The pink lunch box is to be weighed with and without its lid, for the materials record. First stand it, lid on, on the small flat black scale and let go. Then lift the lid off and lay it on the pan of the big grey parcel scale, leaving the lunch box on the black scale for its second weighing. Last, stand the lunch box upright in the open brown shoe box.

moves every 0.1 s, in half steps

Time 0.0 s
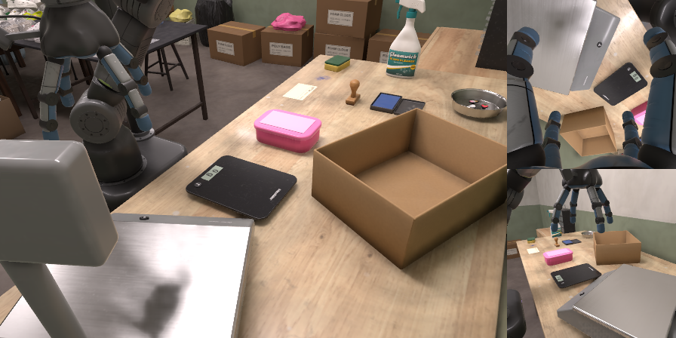C535 R441557375500600500553500585150t500414647i586500647m500586647r414500647e442533457

Rt500497499i499500500m500499500r501500500
Rt500483491i500500499m500495501r500500499
Rt500476485i499500499m500482505r501500499
Rt500478484i498500499m500482504r502500499
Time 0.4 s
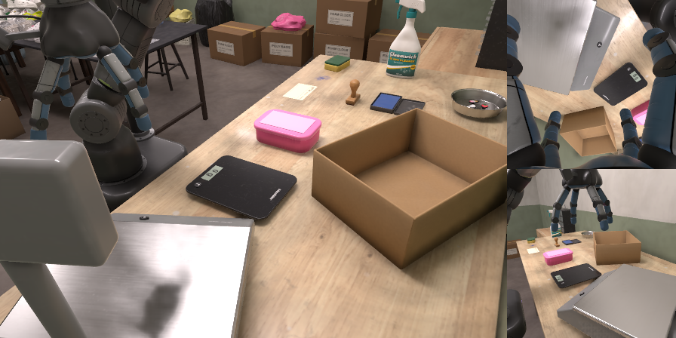C535 R441557375500600500553500585150t500395636i584500646m500575650r416500646e442533457

Rt500487489i496500500m500482504r504500500
Ri495500500m500482502r505500500
Ri494500500m500482501r506500500
Ri496500500m500482500r504500500
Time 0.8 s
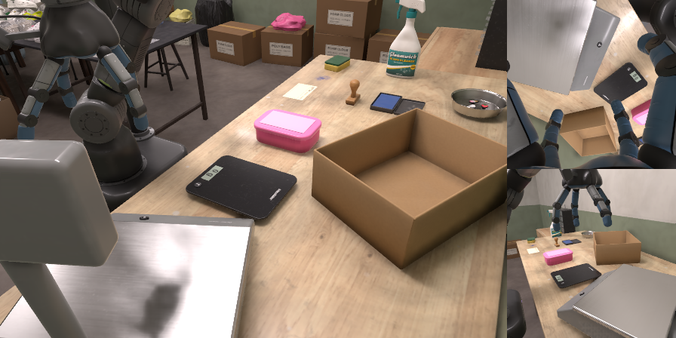C535 R441557375500600500553500585150t500386628i577500646m500553652r423500646e442533457

Rm500482499
Rm500482498
Rm500483497
Rm500483496
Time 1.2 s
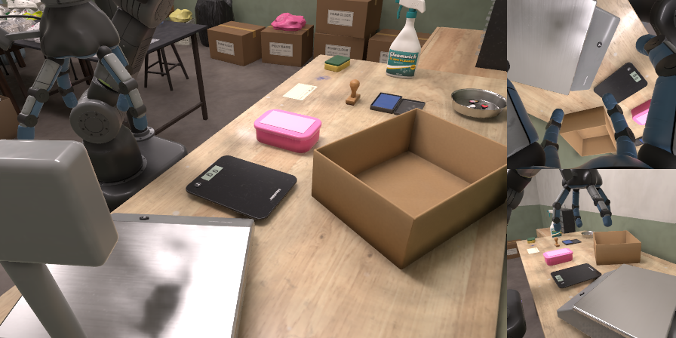C535 R441557375500600500553500585130t500386628i577500646m500532650r423500646e442533457

Rm500483495
Rm500484494
Rm500484493
Rm500485492
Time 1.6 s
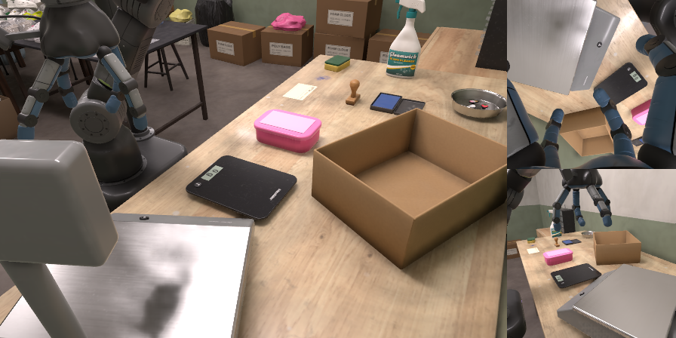C535 R441557375500600500553500585110t500386628i577500646m500512643r423500646e442533457

R505504509m500485491
R515510521m500486490
R533520543500494500500m500487490
R551530565498488501500m500488489
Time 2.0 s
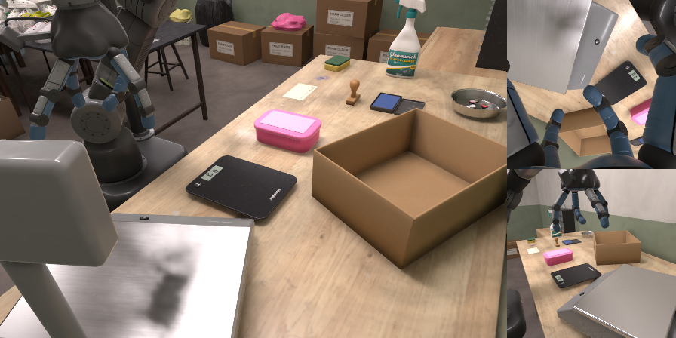C535 R444559378500600500552500586093t500386628i577500646m500495631r423500646e443534460

R566538587498476501500m500488488
R575546602497462502500m500489488
R580548611495452503500m500490487
R583550616495446503500m500492488
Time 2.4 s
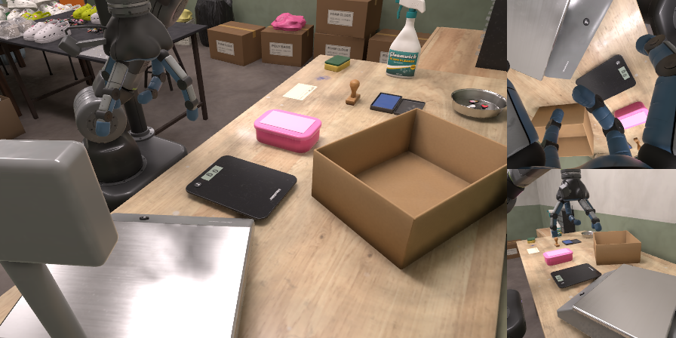C535 R455566394499600498534503594080t500386628i577500646m500482616r423500646e446538477

R586550616494442501500m500495490
R586552616494440501500m500497492
R584552617494440501500m500499493
R584552617494440501500m500500494
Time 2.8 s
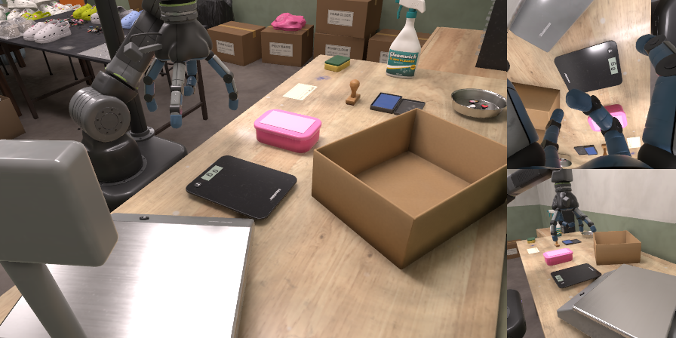C535 R469574412500600494502506600076t500386628i577500646m500478605r423500646e445544495

R584552617495440499500m500500494
R584554617495440499500m500500494e455530585
R584554617495442499500m500501494
R584552617493442497500m500501495
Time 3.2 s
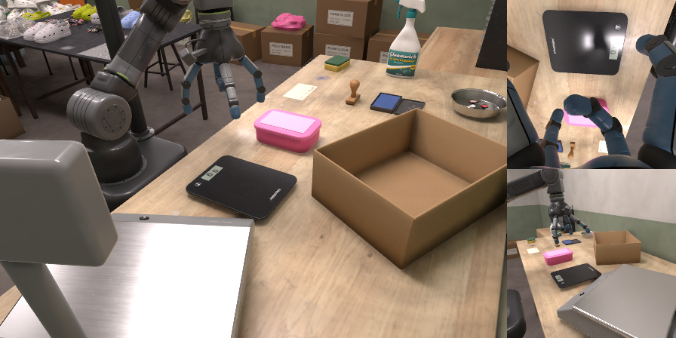C535 R482583430502600491471510595077t500386628i577500646m500479598r423500646e439550509

R584552617493440497500m500501495
R584552617495440496500e481556562
R584552617495440496500e505582560
R585552615495440496500e525608557
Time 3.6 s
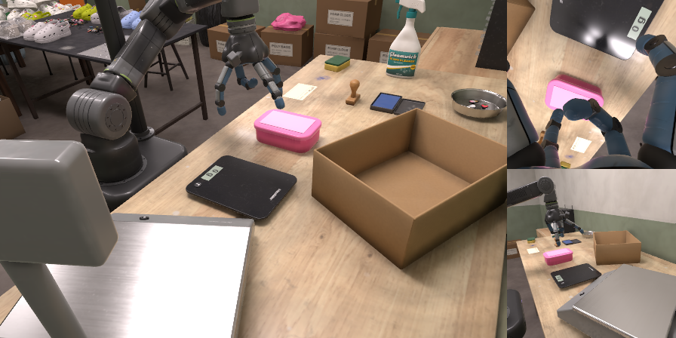C535 R496591448507599489442513580078t500386628i577500646m500479594r423500646e435557519

R585554615497442495500e531618552
R585554615497442495500e529616541
R580552611498450497500e523602531
R575548602498460497500e518584522
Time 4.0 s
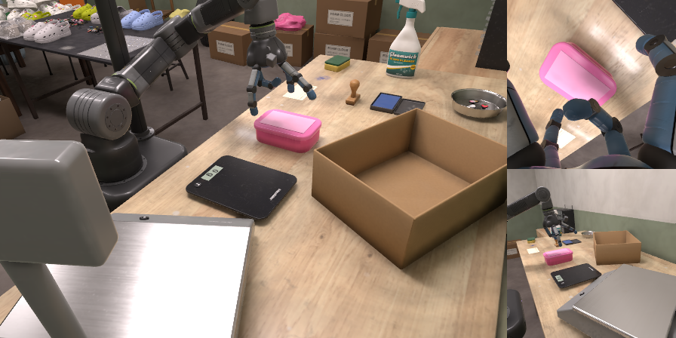C535 R509599466513599489421517559078t500386628i577500646m500480594r423500646e439575527

R564542588501474497500e513564513
R554534570501484497500e508544509
R536524548
hold
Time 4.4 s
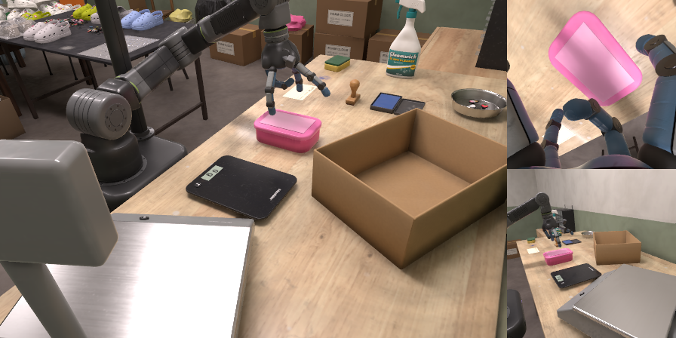C535 R517604477515598490416517552078t500386628i577500646m500480594r423500646e441584529

hold
hold
R501500502
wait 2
R498510497e504514500
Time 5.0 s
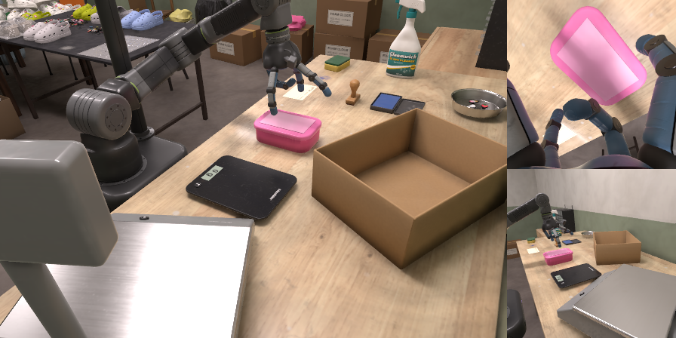C535 R518604477515598491416518552078t500386628i577500646m500480594r423500646e441584529

R497526490e507528503
R495552487e508552505
R492576484e507572508
R495588487e504578507
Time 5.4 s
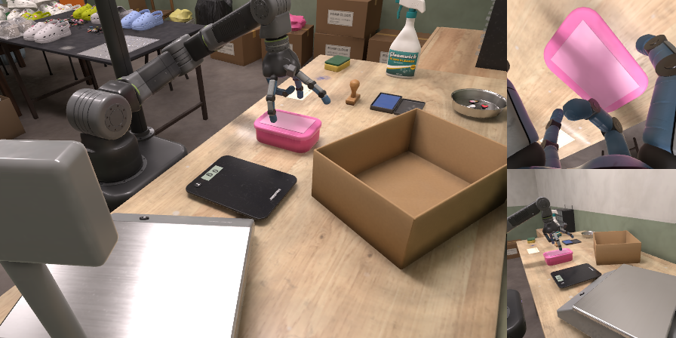C535 R517611476515598491416517552078t500386628i577500646m500480594r423500646e442591529

R497586490e503580505
R498574497e501572502
R499556498e503562498
R499538498e503544498
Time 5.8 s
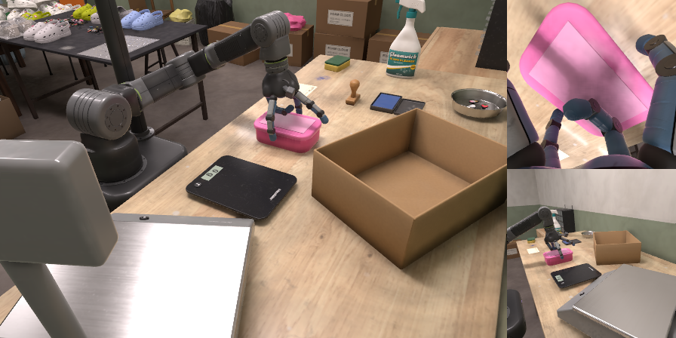C535 R516623475515598491416518552078t500386628i577500646m500480594r423500646e442602530

hold
hold
hold
hold
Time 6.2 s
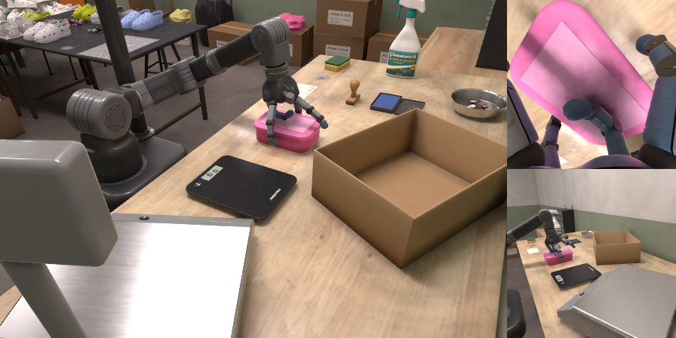C535 R516625475515598491416518552078t500386628i577500646m500480594r423500646e442605530

Ri498500500r502500500
Ri486500502r514500502
hold
Ri487500502r513500502
Ri487500501r513500501
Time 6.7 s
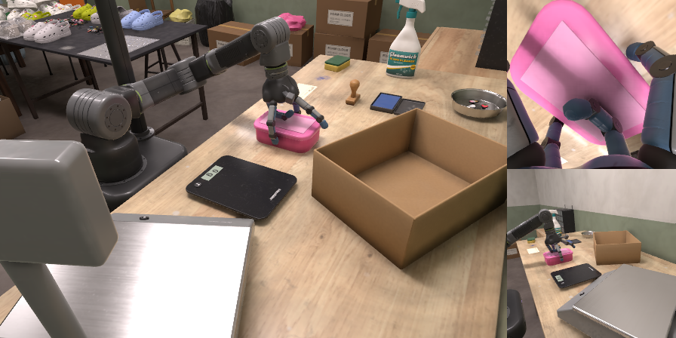C535 R516625475515598491416518552078t500386628i564500648m500480594r436500648e442605530

Ri487500500r513500500
Ri487500500r513500500
Ri487500500r513500500
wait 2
R501484502e498480501
R496468500e498468501
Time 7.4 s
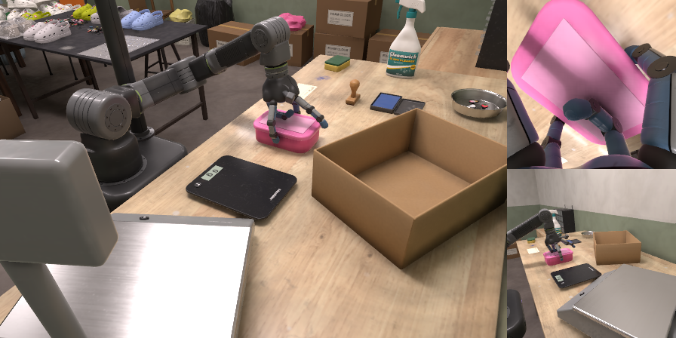C535 R516624475515598491416517552078t500386628i561500648m500480594r439500648e442605530

R475450489e498472501
R447444473e498484501
R422448451e498492501
R408460432e498488501
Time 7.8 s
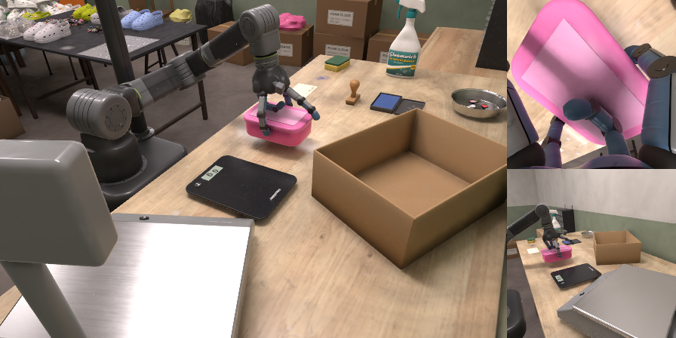C535 R508616470515598491416518552078t500386628i561500648m500480594r439500648e442601530

R412474408e497454499
R425482391e497414495
R440490375e503386482
R453496367499502503500e522394466
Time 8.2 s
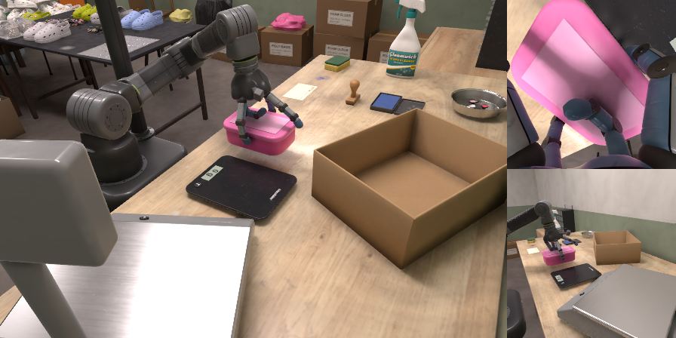C535 R497613453515598491416518552078t500386628i561500648m500480594r439500648e442591530

R462500362e545418447
R468500361e561442434
R471504366e566456428
R475508375e562466428
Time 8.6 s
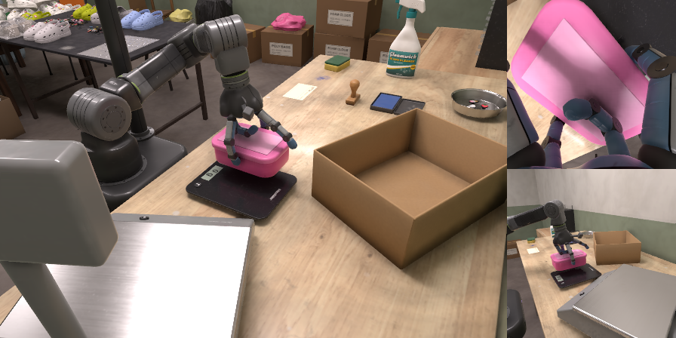C535 R492614432514599491417517553078t500386628i561500648m500480594r439500648e450580520

R480522400e550480440
R485532428
R490538457
R496534477
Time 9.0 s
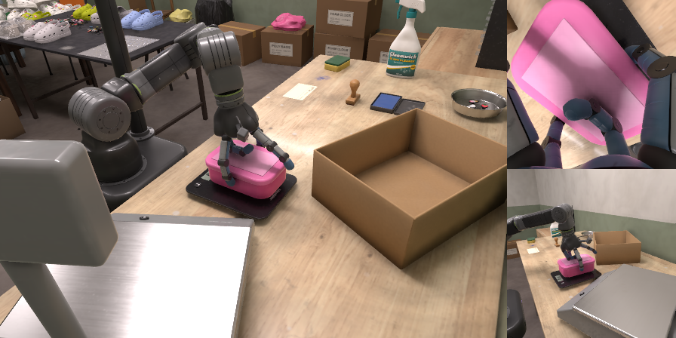C535 R490618421514599491417517553078t500386628i561500648m500480594r439500648e456577512

R498524492
hold
hold
hold
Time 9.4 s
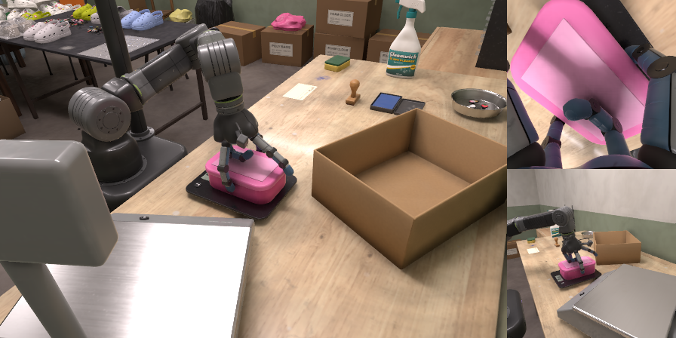C535 R489621420514599491417517553078t500386628i561500648m500480594r439500648e457578512

hold
Ri508500500r492500500
Ri511500499r489500499
Ri514500498r487500498
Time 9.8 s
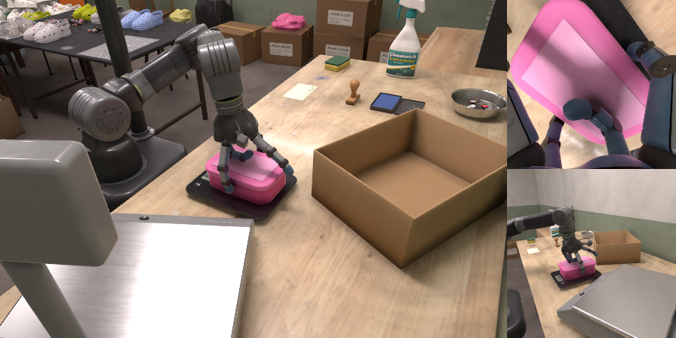C535 R489621420514599491417517553078t500386628i568500648m500480594r432500648e457578512

R500502500i511500498r489500498
Ri507500499r493500499
Ri503500500r497500500
hold
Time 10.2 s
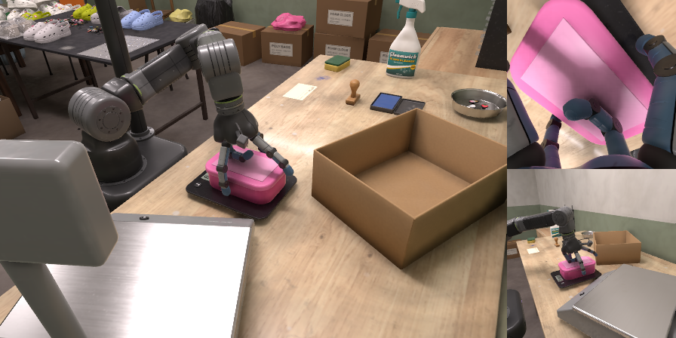C535 R489621420514599491417517553078t500386628i577500647m500480594r423500647e457578512

hold
Ri499500500
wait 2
R500484500
R500466500499500498500
R500442500496500493500
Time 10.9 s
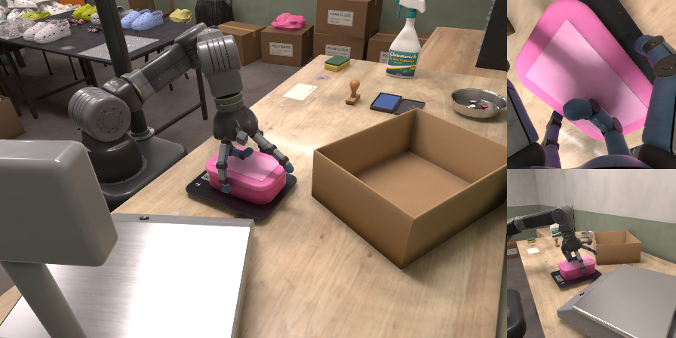C535 R489618420515598490417518553078t500386628i576500647m500480594r423500647e457577512

R498428501493500488500e487482505
R498428501493500488500e488484507
R498436501494500490500
R498458501496500493500
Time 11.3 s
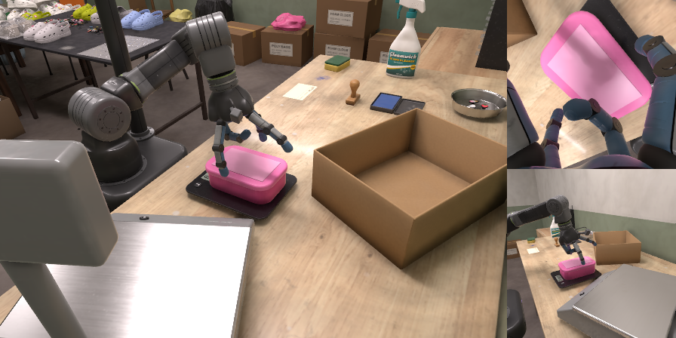C535 R489607420521597487418525552078t500386628i576500647m500480594r423500647e455574513

R498476501
hold
hold
hold
hold
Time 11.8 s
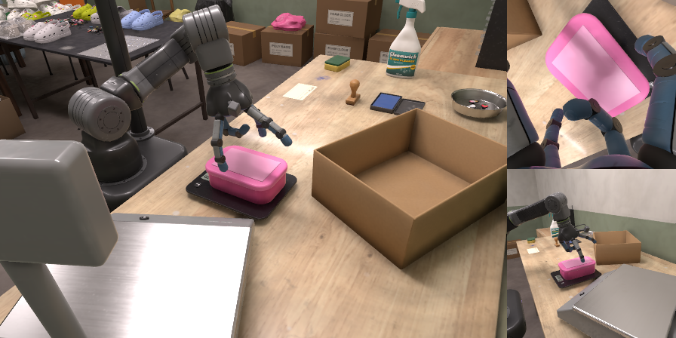C535 R489605420522597486418526552078t500386628i576500647m500480594r423500647e454574513

R502514499
R499528498
R499542498
R498550497
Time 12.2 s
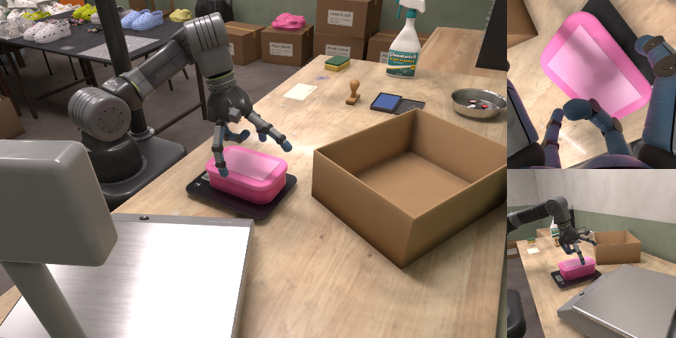C535 R489610420522597486418526552078t500386628i576500647m500480594r423500647e454575514

R499546498
R499538498
hold
R500512500
